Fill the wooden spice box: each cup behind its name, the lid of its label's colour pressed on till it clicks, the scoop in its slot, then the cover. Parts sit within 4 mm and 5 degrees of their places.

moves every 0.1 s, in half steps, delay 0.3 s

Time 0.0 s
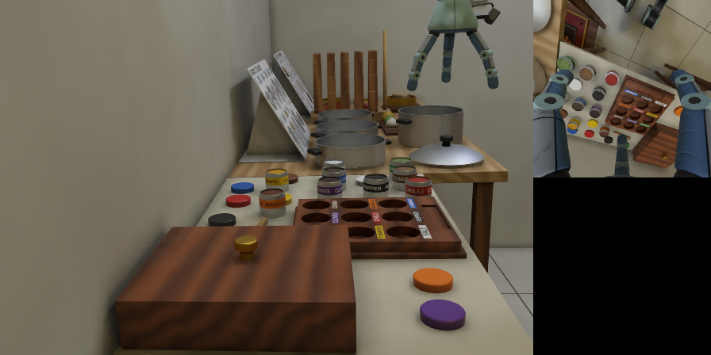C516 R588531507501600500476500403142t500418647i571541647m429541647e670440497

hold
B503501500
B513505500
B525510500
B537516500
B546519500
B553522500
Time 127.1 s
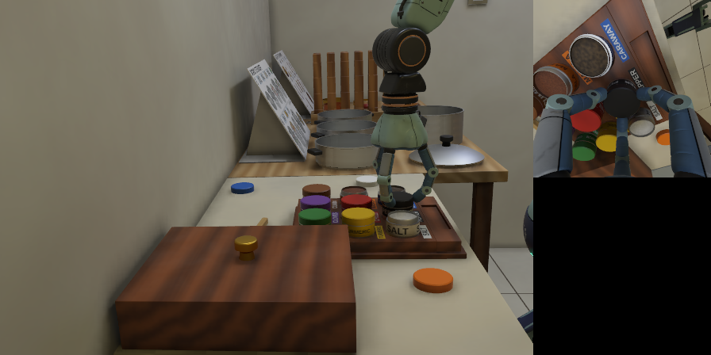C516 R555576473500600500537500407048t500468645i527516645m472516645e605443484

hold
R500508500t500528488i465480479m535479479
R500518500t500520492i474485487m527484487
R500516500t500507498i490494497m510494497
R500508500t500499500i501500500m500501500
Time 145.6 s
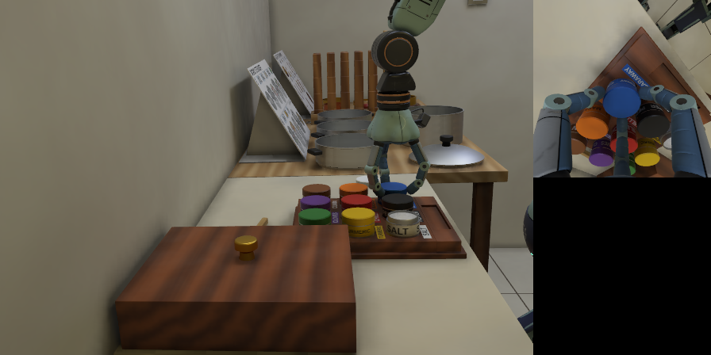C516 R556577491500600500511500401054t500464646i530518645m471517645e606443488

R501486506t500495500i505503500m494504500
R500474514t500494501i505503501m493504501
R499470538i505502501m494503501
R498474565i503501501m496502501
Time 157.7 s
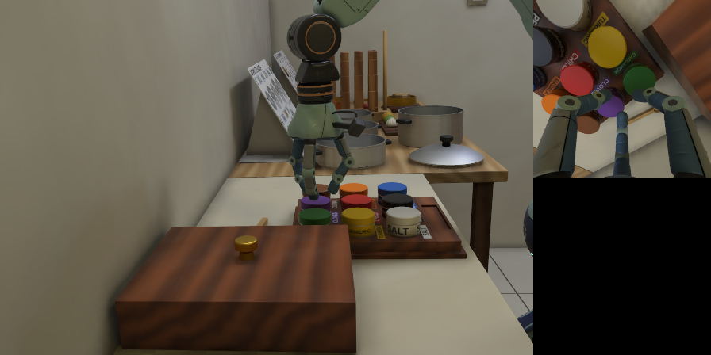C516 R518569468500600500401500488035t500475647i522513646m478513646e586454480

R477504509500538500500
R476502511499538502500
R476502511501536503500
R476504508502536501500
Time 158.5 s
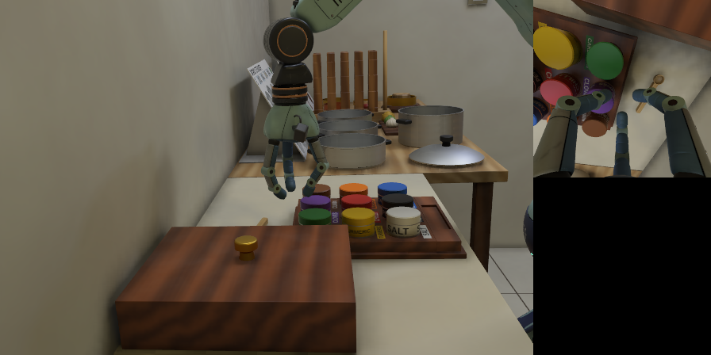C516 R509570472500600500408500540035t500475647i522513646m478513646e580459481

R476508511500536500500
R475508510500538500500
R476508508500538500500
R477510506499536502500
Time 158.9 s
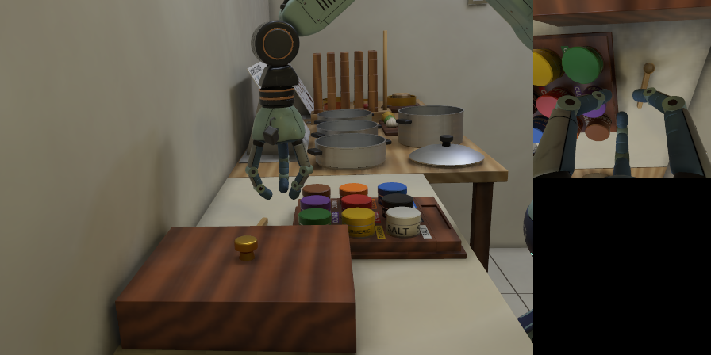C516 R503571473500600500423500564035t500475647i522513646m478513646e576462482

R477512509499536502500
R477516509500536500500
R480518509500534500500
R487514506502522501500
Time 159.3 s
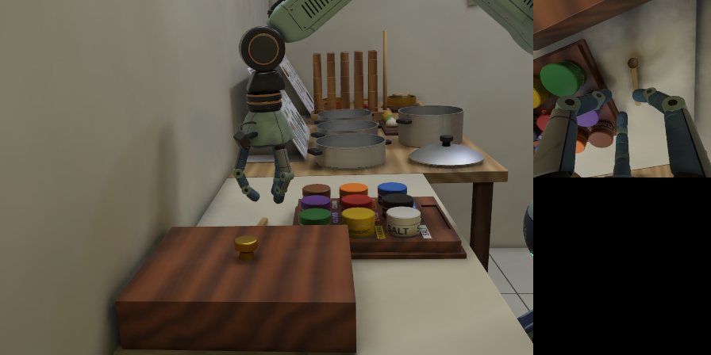C516 R498573476501600500444500583035t500475647i522513646m478513646e573466482

hold
hold
hold
hold
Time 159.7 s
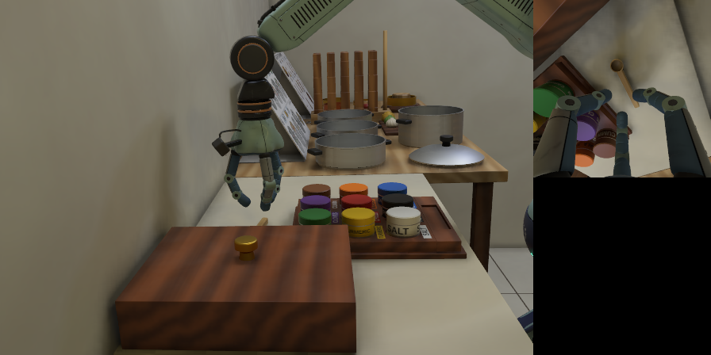C516 R493576478500600500468500595035t500475647i522513646m478513646e569470483

R494516501500508500500
R491530503500514500500
R493528503500510500500
R497518501
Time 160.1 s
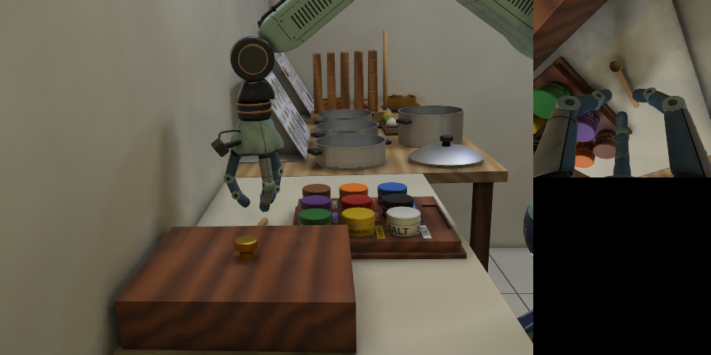C516 R493576477500600500468500595035t500475647i522513646m478513646e569470483

R500508500
hold
hold
hold
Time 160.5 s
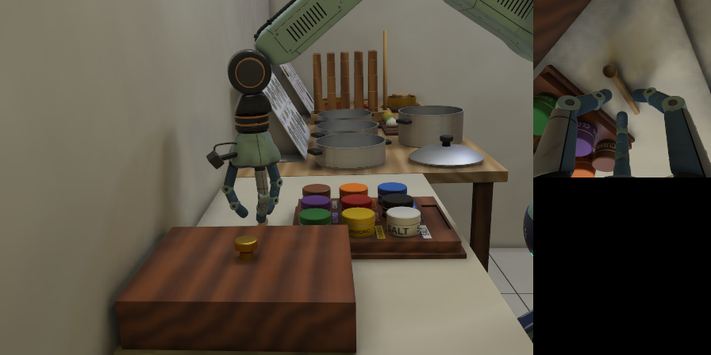C516 R492582478500600500475500597035t500475647i522513646m478513646e567474483

R500510500
R500522500
R500532500500502500500
R500534500t500506500i496497500m505497500
R500526500t500512500i490494500m510494500
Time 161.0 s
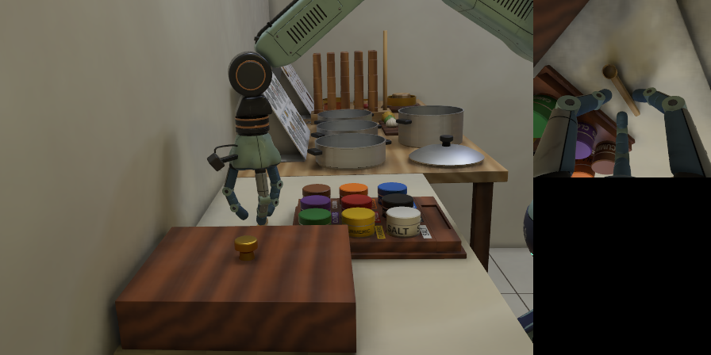C516 R492583478500600500475500597035t500475647i522513646m478513646e566474483

R500516500t500512500i490494500m510494500
R500508500t500505500i496498500m505497500
Rm502499500
Rt500504498i494496497m505498497
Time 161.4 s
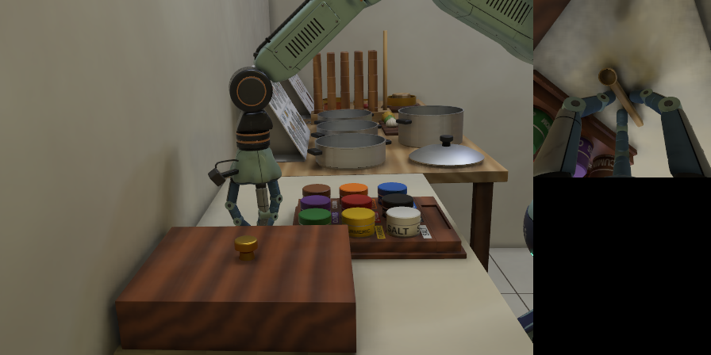C516 R492590478500600500476500597021t500483647i517509647m484509647e564477483

Rt500508496i488493494m510495495
Rt500511494i485491491m513494492
Ri485491492m510497495
R503500499t500507497m507501497
R503484499498498499500i486490492m506503499
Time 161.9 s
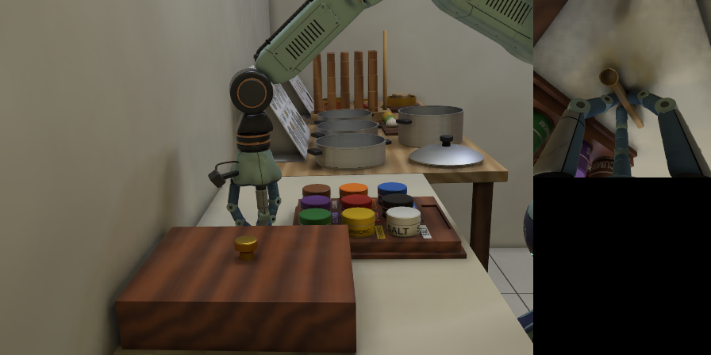C516 R492590478500600500476500597012t500488646i515509647m489505645e564478483

R506466499498494499500m506504499
R513452499500484500500i486489491
R521446497500474500500
R527452498500468500500i486488491m507504498
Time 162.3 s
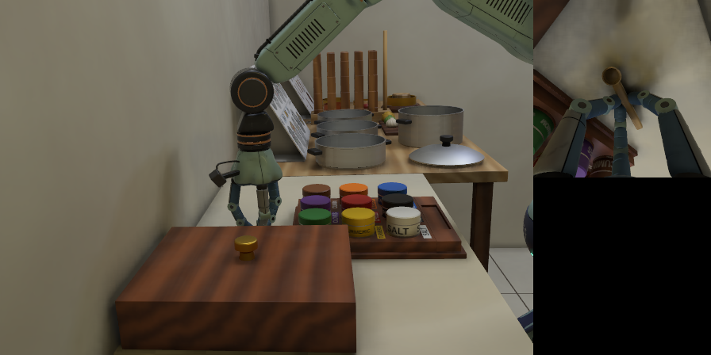C516 R492590478500600500475500597008t500490644i515509647m492502643e564477483

R530464498500464500500
R530472498500462500500t501505497i486487491m507505499
R530478498501464498500
R530482498501464498500
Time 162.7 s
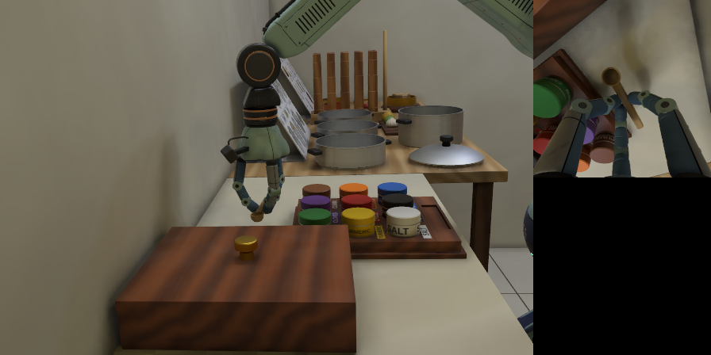C516 R497578477500600500459500591008t500491645i515509647m492503643e570469483

R530486498500464500500
R530488498500464500500t500506497i484492492m507497495
R530488498500464500500
R530490498501462498500
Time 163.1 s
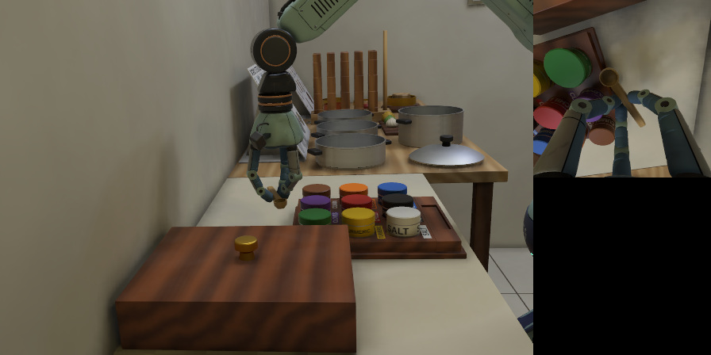C516 R502574477500600500438500578008t500490645i516508647m493503644e576462483

R531492496501462498500
R530492498500464500500i486490492m508500497
R530494498500464500500
R530494498499464497500
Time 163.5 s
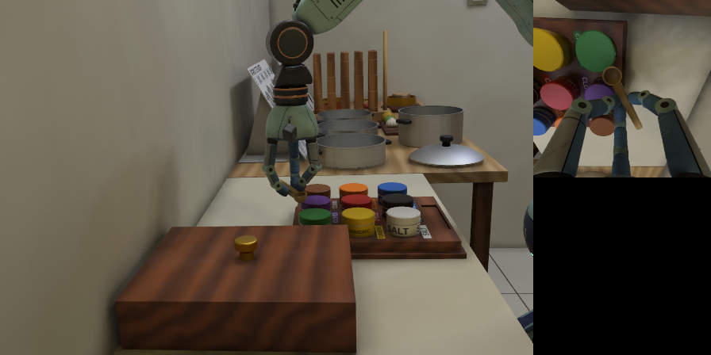C516 R510571477500600500416500555007t500490645i515510647m492501643e581458483

R531496496499464497500
R530496498500464500500i487489492m508501497
R530496498500462500500
R530496498500464500500
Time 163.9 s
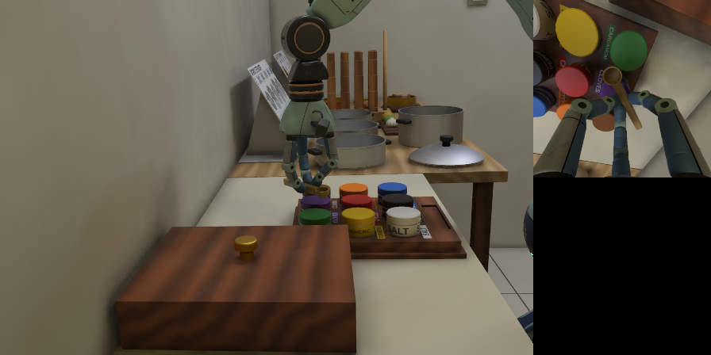C516 R516569476500600500405500533007t500490645i515509647m492501643e586454483

R531498496500464500500
R531498496500464500500
R530500498501464498500
R530500498501462498500
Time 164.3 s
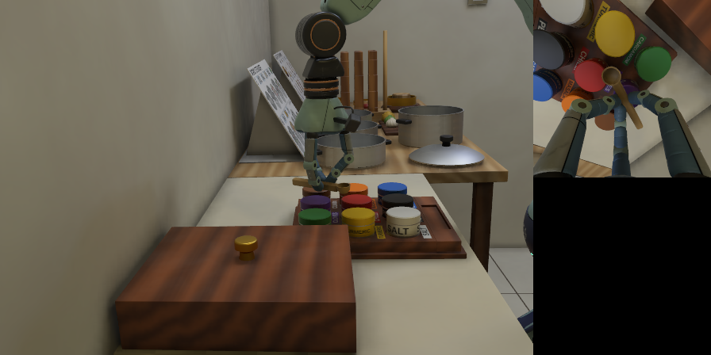C516 R523568475500600500400500502007t500490645i515509647m492501643e591451484

R530500498500462500500i487488492m508502497
R530498498500464500500
R530498498500464500500
R530500498500464500500
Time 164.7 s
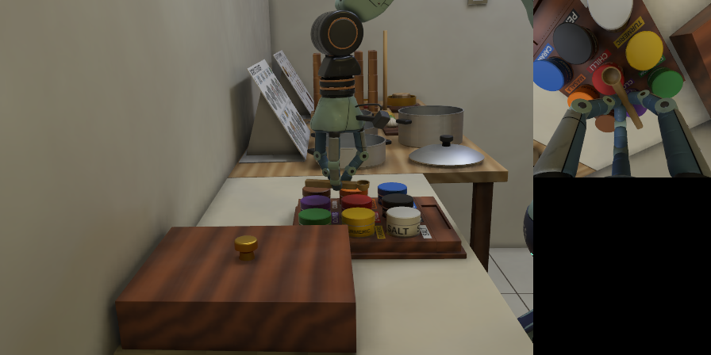C516 R529568475500600500403500477007t500490645i515509647m492501643e595448484

R531500496500464500500
R531502496500464500500
R530500498501464498500
R530502498501462498500
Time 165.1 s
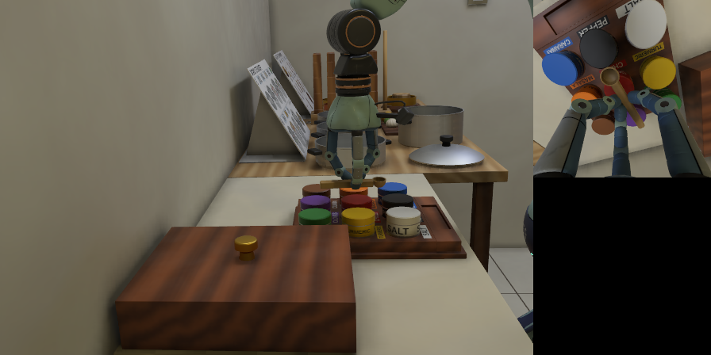C516 R536568474500600500414500448007t500490645i516508647m493501643e600445484

R530502498500464500500
R530502498500464500500
R530502498500464500500
R530500498500464500500
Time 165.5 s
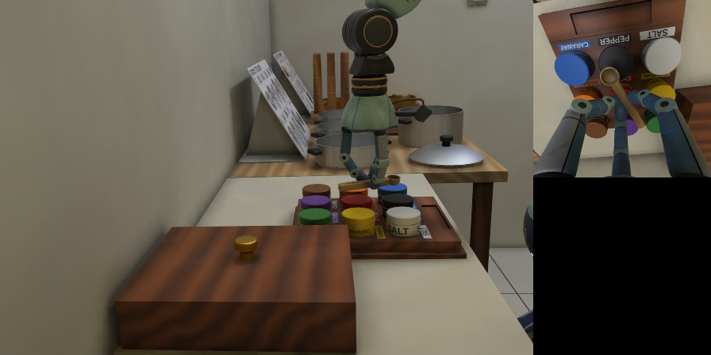C516 R543568474500600500432500426007t500490645i516508647m493502643e604443484

R531502496500464500500
R531504496501464498500
R530504498501462498500
R530504498498462499500
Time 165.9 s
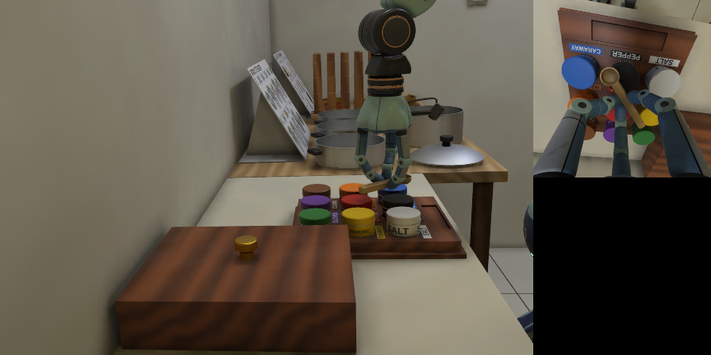C516 R549569473500600500452500412007t500490645i516508647m493502643e608442484

R530504498498464499500
R530504498500464500500t500507496i486488491m508503497
R531506496500464500500
R531508496500464500500
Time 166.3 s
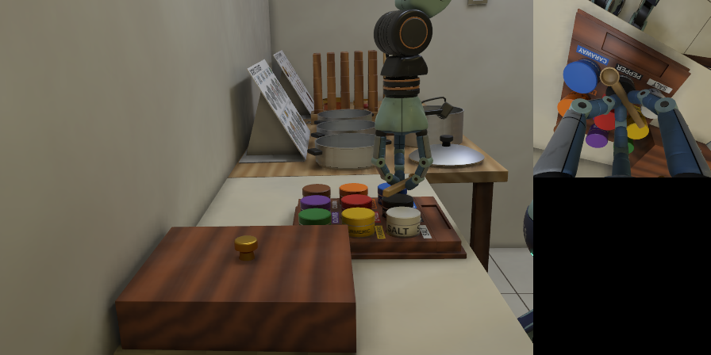C516 R556569473500600500482500402007t500490645i516508647m493502643e612440485

R530510498500464500500t500506497i484492492m507498496
R530512498500464500500
R528514497500466500500
R516510498500480500500
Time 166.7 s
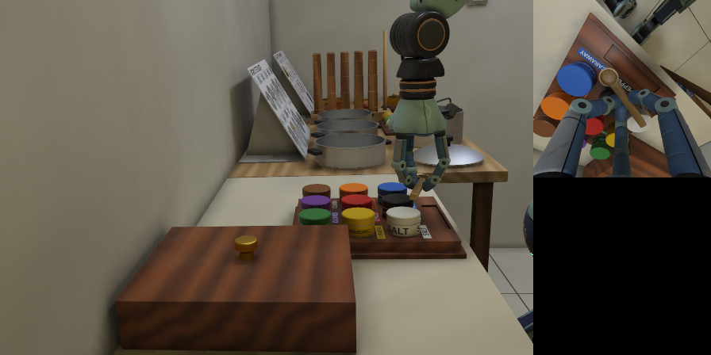C516 R562570472500600500506500400007t500491644i516508647m493502643e615439485

hold
R500500500
R500498500500500500500
R502502501500498500500i486490492m508500496
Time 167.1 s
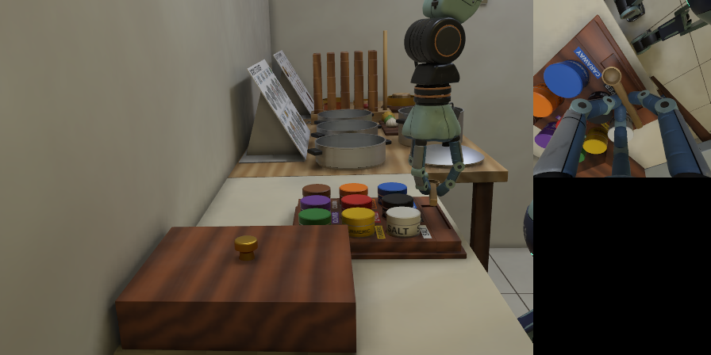C516 R568573472500600500532500405007t500491644i515509647m492501643e616439485

R507514500500492500500
R513524499500486500500
R510522499500488500500
R503514499
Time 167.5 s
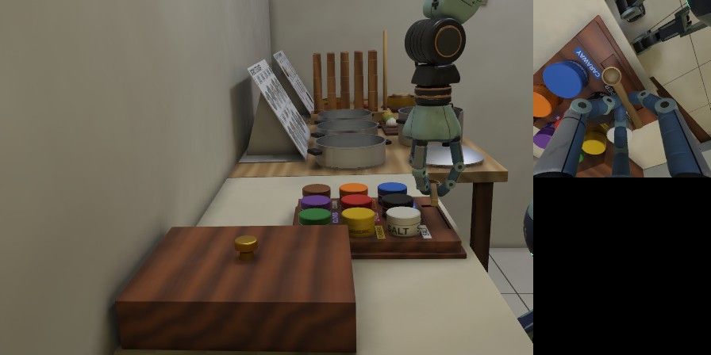C516 R568573472500600500532500405007t500491644i515509647m493501643e616439485

hold
Ri486489492
R500500500
hold
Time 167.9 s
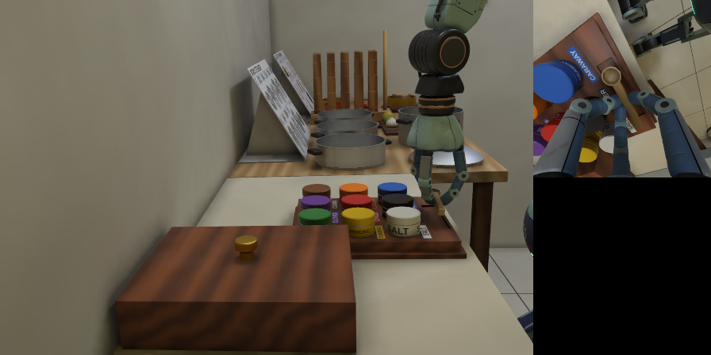C516 R570578472500600500539500408007t500491644i515509647m493501643e613440484

R500502500
R498508499500498500500
R497514501500494500500
R497516501500492500500
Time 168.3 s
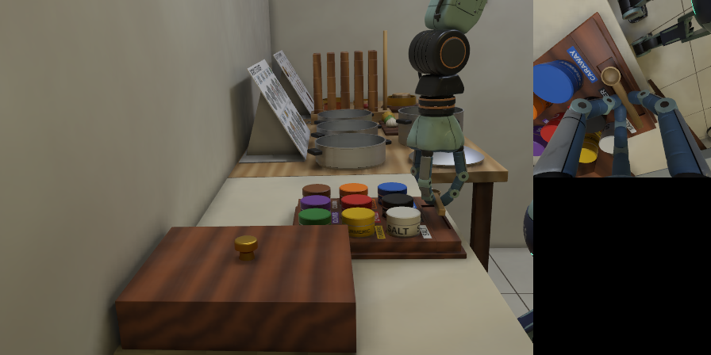C516 R570578471500600500539500408007t500490644i515509647m493501643e613440484

R497516501500492500500
R498514499
R498508499t500505497i490491494m506500497
R500504500t500502499i496497498m502500499
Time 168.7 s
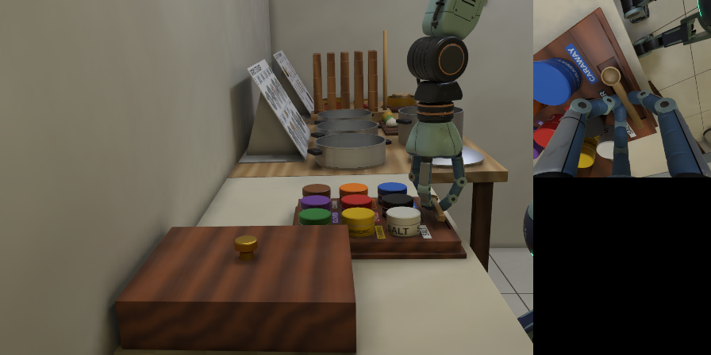C516 R570581471500600500543500410007t500490644i515509647m493501643e610441484

Rt500499500i501501500m499501500
Rt500497500i502502500m497502500
Rt500495500i504502500m495503500
Rt500481501i513507499m483511502
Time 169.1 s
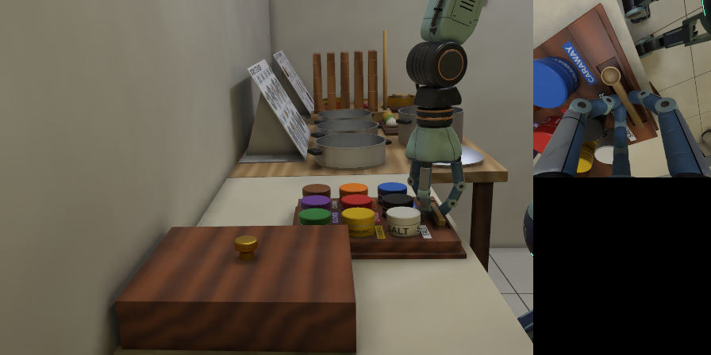C516 R569583471500600500544500410008t500490645i516509647m492501643e607442483

Ri511506499m485511503
Rt500488502i505503500m489509503
Rt500496501m495505502
hold
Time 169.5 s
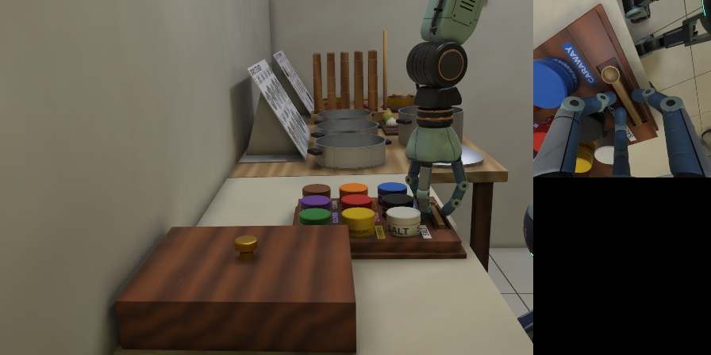C516 R569583471500600500544500410031t500477645i524514647m482508644e607442483

hold
Rm499501500
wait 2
R498482499
R495460497t500498500i501501500m498501500
R485442490
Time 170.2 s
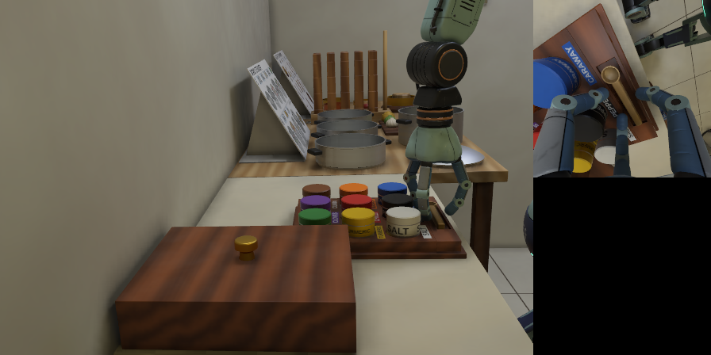C516 R569583471500600500544500410045t500470647i527515647m474515647e607442483

R471432482
R454432468
R437440457
R424452448
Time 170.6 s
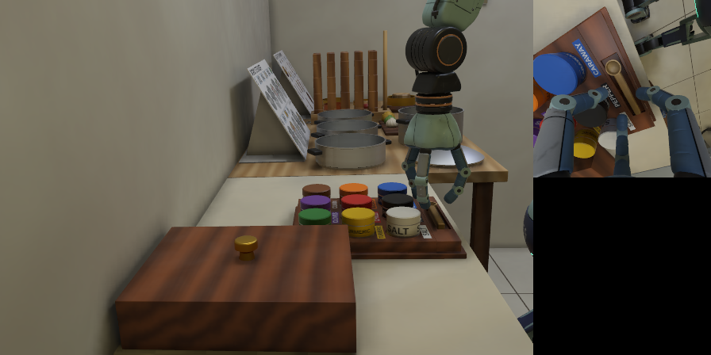C516 R568575470500600500544500410047t500468647i527516647m473516647e614439485

R419466445
R415476443
R415484443
R414490442
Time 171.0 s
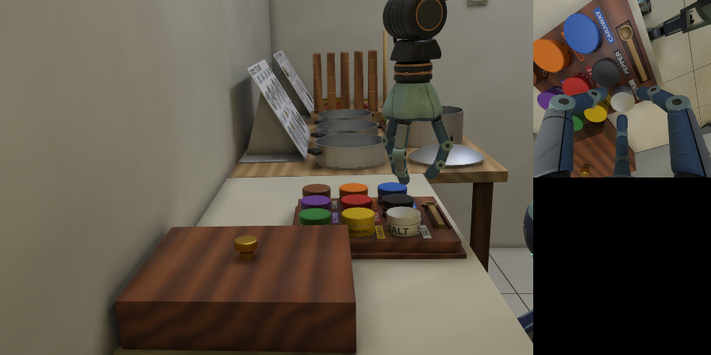C516 R555561462500600500544500410048t500468647i528516647m472516647e615439484

R414496442
R414500442
R414500442
R414502442
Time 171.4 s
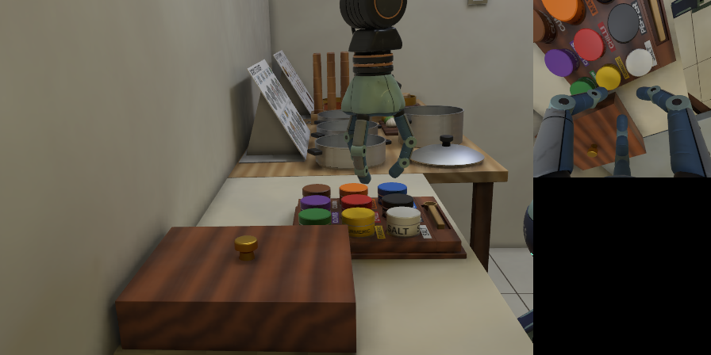C516 R537557449501600500544500410048t500468647i528516647m472516647e602444478

R416502441
R415502443
R413504444
R415506443
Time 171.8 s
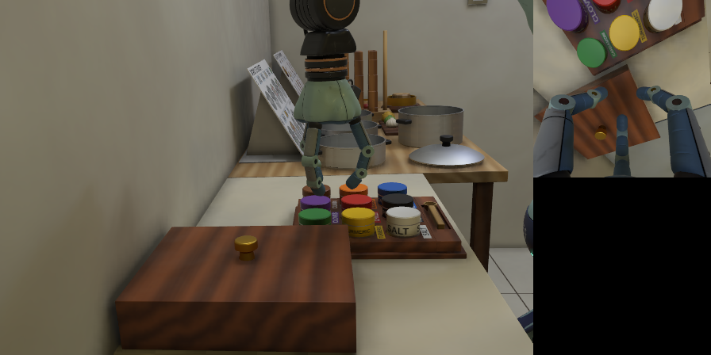C516 R518557436501600500544500410048t500468647i528516647m472516647e588454469

R420508446
R436512459
R455516471
R476514485
